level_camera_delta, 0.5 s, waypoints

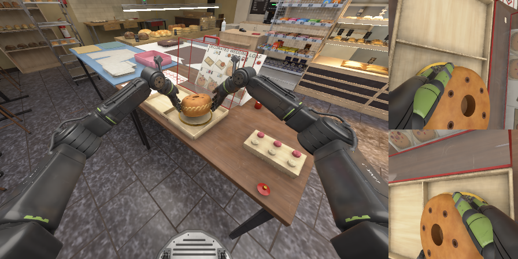R 38 328 568, -93 31 21, 38 79 49, 29, tips 56 104 74, 26 144 97, 4 153 102, -18 145 97, -40 124 85. L -17 326 566, 89 31 33, 44 -78 -44, 29, tips 55 -104 74, 27 -144 96, 4 -153 102, -17 -145 97, -40 -125 83. Base. Camera 479, 0 70 71, 100 0 0

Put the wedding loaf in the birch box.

R495498500501498503485t500501500i499497503m502487512r500500500l500501499 L508498502502501497497t500500500i500500500m500505505r504511510l500500500 B500500500
